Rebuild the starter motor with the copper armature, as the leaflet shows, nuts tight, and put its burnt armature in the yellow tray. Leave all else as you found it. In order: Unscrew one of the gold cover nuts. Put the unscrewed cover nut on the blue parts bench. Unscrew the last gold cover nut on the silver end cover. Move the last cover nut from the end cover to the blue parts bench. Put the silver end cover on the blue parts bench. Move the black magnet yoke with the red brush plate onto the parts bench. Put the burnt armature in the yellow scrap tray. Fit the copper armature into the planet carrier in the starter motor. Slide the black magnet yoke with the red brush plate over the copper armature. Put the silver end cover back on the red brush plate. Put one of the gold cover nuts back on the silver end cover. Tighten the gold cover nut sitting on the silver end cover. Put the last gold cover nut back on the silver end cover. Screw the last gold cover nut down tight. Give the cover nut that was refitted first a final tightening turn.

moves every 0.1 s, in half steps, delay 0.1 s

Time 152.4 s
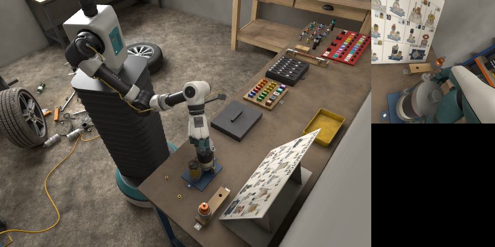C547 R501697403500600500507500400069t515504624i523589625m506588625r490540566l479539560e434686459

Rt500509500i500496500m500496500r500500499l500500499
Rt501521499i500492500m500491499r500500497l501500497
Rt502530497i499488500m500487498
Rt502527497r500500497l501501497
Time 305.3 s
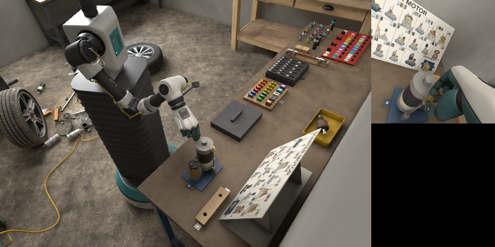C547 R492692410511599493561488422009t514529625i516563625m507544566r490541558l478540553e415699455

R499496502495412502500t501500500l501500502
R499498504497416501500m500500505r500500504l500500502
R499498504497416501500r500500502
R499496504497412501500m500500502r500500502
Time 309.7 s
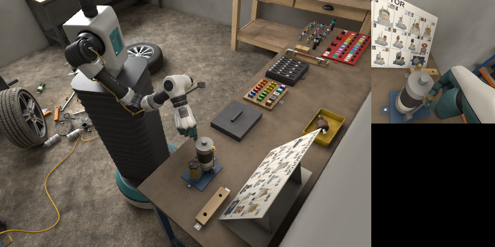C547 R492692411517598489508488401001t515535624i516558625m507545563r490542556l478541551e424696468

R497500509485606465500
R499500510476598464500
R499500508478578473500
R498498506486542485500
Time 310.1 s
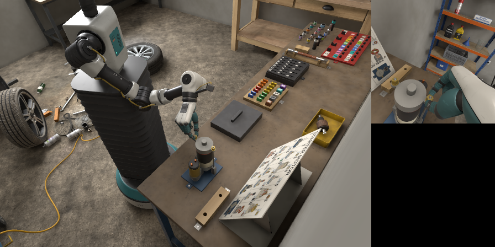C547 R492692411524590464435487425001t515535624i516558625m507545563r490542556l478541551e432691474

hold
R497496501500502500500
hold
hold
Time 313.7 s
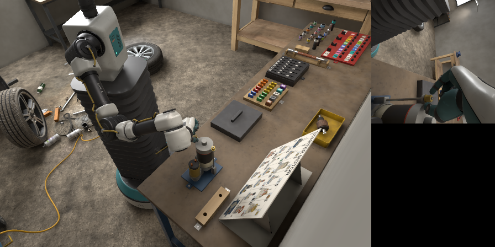C547 R492692410545586525471488595008t515531624i516563625m507543574r490541566l479539559e414672412

Ri500496500
R499496504499504502500t500504500i500496500
R499496504499510504500t500502500i500501500
R499496504497520508500t500505499i500496499m499500499
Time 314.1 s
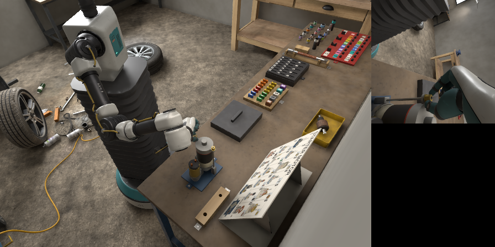C547 R492692410544587524473488596002t515534625i516560626m507544574r490541566l479539559e414672412

R500496506498550523500t501509497i502490497m500500497r500500497l500500498
R503494510500582536500t502513495i503486495l501500497
R504494508505598540500i502487495m500500497
R504494506510600533500t502514496i501486495m500500497r499500497l501501497
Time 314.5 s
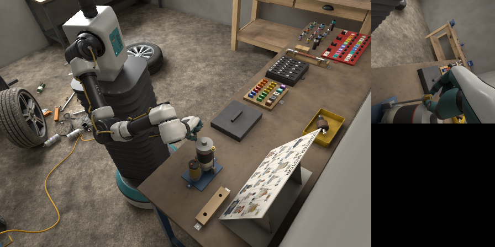C547 R492692410533594506519487597001t514535624i517558625m507544572r491541563l479539557e407675411

R503494503514602526500m500500497
R501496503516604520500i502487496m500500497r500500497l500500498
R501496503519604513500m500500497r500501497l500500498
R501496503516604508500
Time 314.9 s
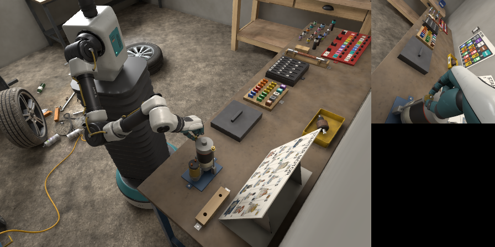C547 R492692410515599499582488556000t514536624i516559625m507544568r490541560l479540554e397679412

R501498503513600505500t503513495i503486495m500500497r500501497l500501498
R501498503508594501500
R501496503504588499500i502486495m500500497r500501498l500501498
R501496504503586499500
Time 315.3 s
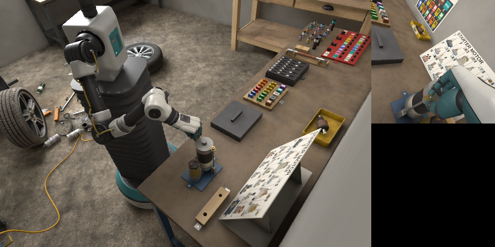C547 R492692410512599498598488488000t515536624i517559625m507544565r490542557l478541552e397691424

R499498504503586499500
R499498504503588499500
R499498502505596498500
R499498502507604492500
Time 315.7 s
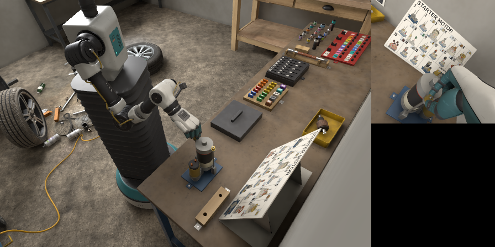C547 R492692411512599494571487431001t515535624i516558625m507544563r490542556l478541551e411699451

R497498503507610486500
R496498505505612479500
R495498507500612470500
R495498507493608466500
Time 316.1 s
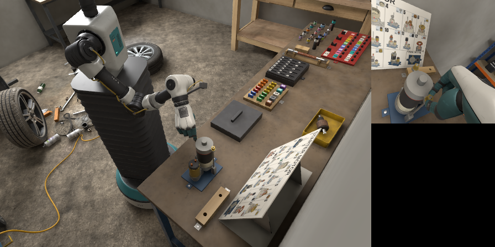C547 R492692411518598488498488401001t515535624i516558625m507544563r490542556l478541551e424696468

R497500509485604465500
R499500510476600464500
R499500508476580471500
R498498506486544485500
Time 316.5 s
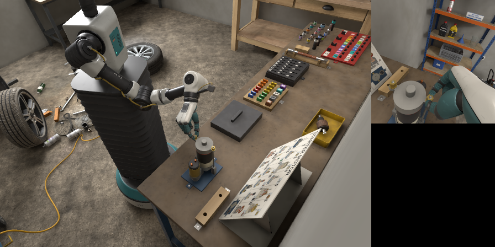C547 R492693411523588459429487430001t515535624i516558625m507544563r490542556l478541551e432691474

hold
hold
R498496499505486504500t503512497i502490497m500501499
R497496497511466510500t501505499i501496499m500501500
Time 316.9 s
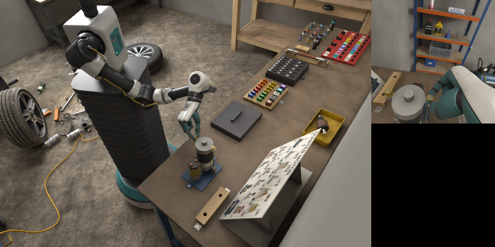C547 R492693411522586455422487439001t515535624i516558625m507544563r490542556l478541551e434689474

R498494495518438521500t500499500i500501500m500499500
R498494493521414531500t499497500i499503500m500499501
R500494494515398535500t499497500i499504500
R501496496508392537500
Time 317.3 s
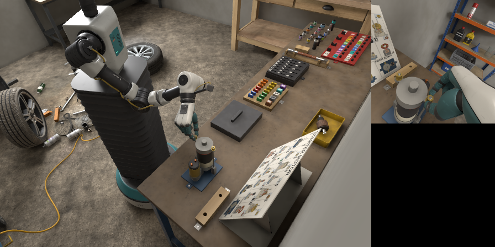C547 R492692411523595478463488408005t515532625i516560625m507544563r490542556l478541551e429693472

R502496501501388534500
R502494501495388526500t500500499
R499494502492392518500i500501500m500500502r500498502l500499502
R499496502490398511500t500499500m500500505r500498506l500498505
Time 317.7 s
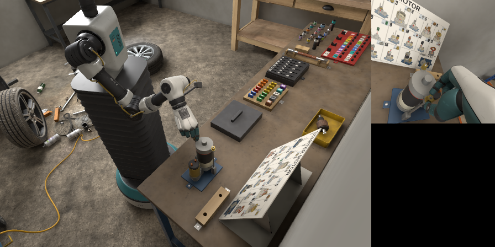C547 R492692410512599493545488412007t515531624i515563626m507544564r490542556l478541551e421697464

R499496502493404508500m500500504l500499504
R499496502496412505500m499500507
R499496502497416501500r500500502l501500502
R499498502498416499500m500500505r500500502
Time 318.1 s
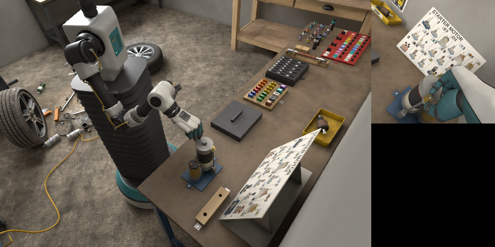C547 R492692410511599495591488461009t515530624i515564626m506543571r490540562l478540555e408698443

R499498504497414501500r500500502
R497498501496410501500r500500502l500500502
R499496502491404497500r500500502
R500496500487400494500r500500502l500500502
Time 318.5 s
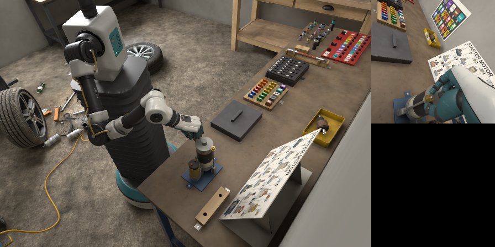C547 R492692411512599498596489525009t515530624i515564626m507543574r490540564l479539558e395687419

R499498502485398488500
R497498501484398484500
R496498499485398476500
R494498498488396468500
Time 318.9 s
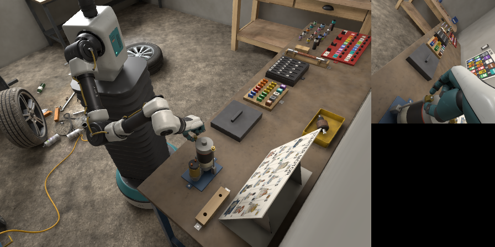C547 R492692411523597499552488584009t515530624i515564626m507543574r490540566l479539559e400678411

R492498497494398462500
R493498495500398458500
R497498497501426466500
R499498502501466484500
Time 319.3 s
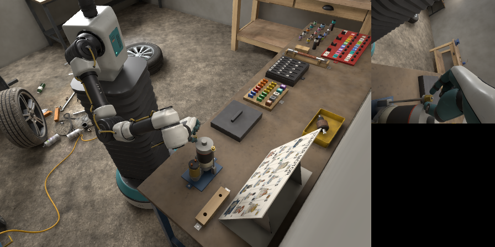C547 R491692410543588521479487597008t515530624i515564626m507543574r490540566l479539559e411673411

hold
hold
Rt500505500i501494500
R497498501499502502500
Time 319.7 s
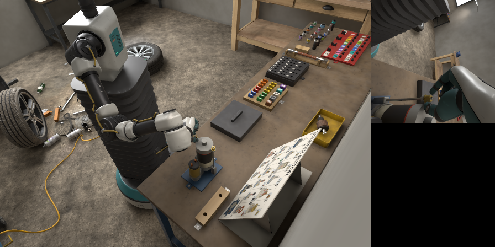C547 R492692410545586525470488595008t515530624i515563626m507543574r490540566l479539559e414672412

R499498502499504502500t500505500i501494500
R499498504499504502500t500501500i500497500
R499498504499508504500t500505498i500493497r500500499
R501496504497518508500t501511496i501488495m500500497r500500497l500500498
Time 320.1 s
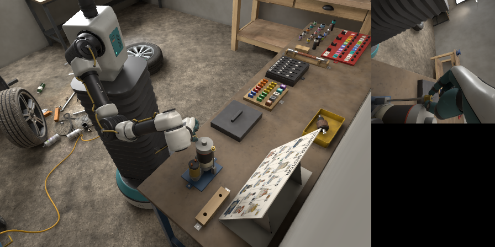C547 R491692410544587524473487595003t515533625i516559626m507543574r490540566l479539559e413672412

R502494507497550522500t502514495i503486494l501500497
R504494508498584535500m500500497r500500497
R504494508505600540500m500500497r500500497l501501498
R502494505512600534500i501486495m500500497r500500497l500500498
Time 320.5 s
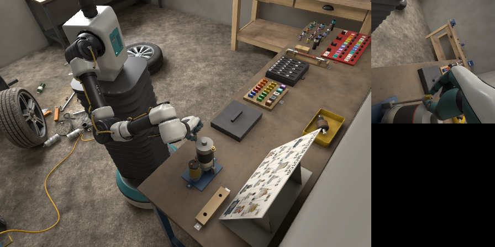C547 R492692411533594505519488598000t515535624i517558625m507544571r490540562l479539556e407675411

R503496503516602527500m500500497r500500497l500500498
R501496503516604520500
R501496503516606514500m500500497r500501497l500501498
R501496503516606508500
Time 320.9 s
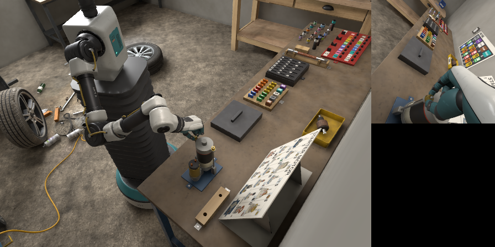C547 R492692411515599499582488557000t515536624i516558625m507544567r491540559l479540554e397679411

R499496502514604503500
R499496502508594501500m500500497r499501498l500501498
R499496502503588499500
R499496502502586501500
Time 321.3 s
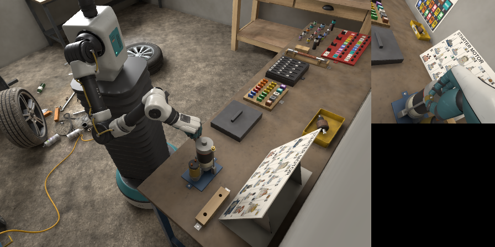C547 R492692411512599498598488488001t515535624i516558625m507544564r490541557l478541552e397691424

R499496502503586499500m500501499r500502499
R499498502503588499500
R497498503504596495500
R497498503507604492500
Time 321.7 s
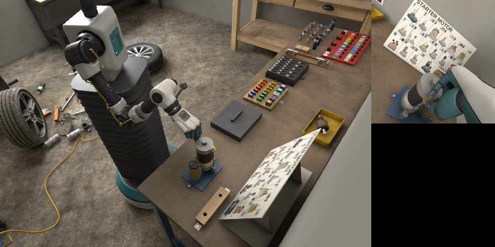C547 R492693411512599494571488430001t515535624i516558625m507545563r490543555l478542551e412699451

R495498502507610486500
R494498504505612479500
R494498506500612470500
R495498509493608466500
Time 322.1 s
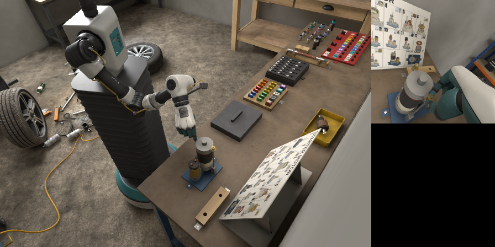C547 R492693411518598488498488401001t515535624i516558625m507545563r490543555l478542551e424696468

R495500509483604464500
R497500509476600466500
R499498510476578473500
R498498506486540485500
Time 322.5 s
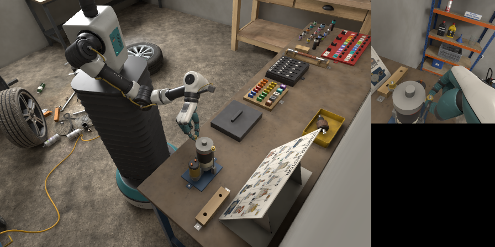C547 R492693411523588459429486431001t515535624i516558625m507545563r490543555l478542551e432691474

hold
R497496501501502498500
hold
hold
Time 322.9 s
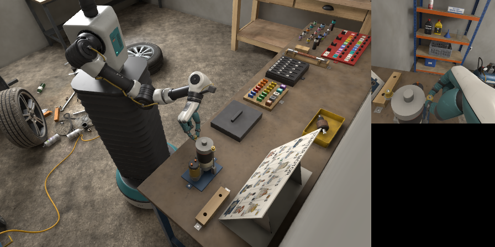C547 R492693411522586454421488440001t515535624i516557625m507545563r490543555l478542551e434689474

R497496501505486504500t501507498i501493498
R496494499511468510500t500501500i500499500
R497494497518440521500t500498500i500502500
R498494493519414530500t500496500i500504500
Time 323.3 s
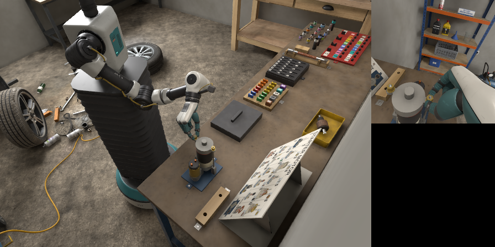C547 R492693411524590463432488427003t516533624i516558626m507545563r490543555l478542551e432690474

R500494494515402535500
R501494496509398535500
R503496499502396532500
R502496501495394526500t499501500i499501500m500500502r500499502l500499502
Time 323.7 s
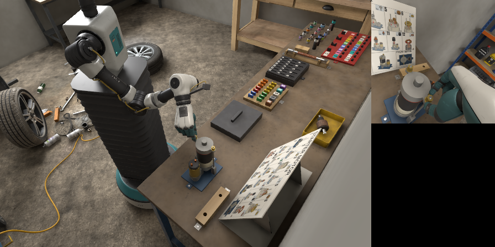C547 R492693410518598488500488401008t516530624i516562626m507545563r490543555l478542551e426695470

R501496503493394521500t499500500i499502500m500499507r500498506l501498505
R499494502490394516500m499500506r500499504l500499504
R499496502493402508500m499500503r500497504
R499496502494410504500m500498504r500498504l500500502
